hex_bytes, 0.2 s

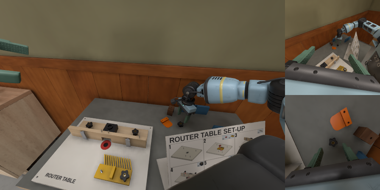R 255 503 471, -1 100 1, -29 -1 96, 62. L -263 68 221, 74 40 53, 49 21 -84, 110. Base. Camera 594, 0 57 82, 100 0 0

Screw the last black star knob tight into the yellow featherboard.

7F88038548008008006EE800800800800800800000800800800
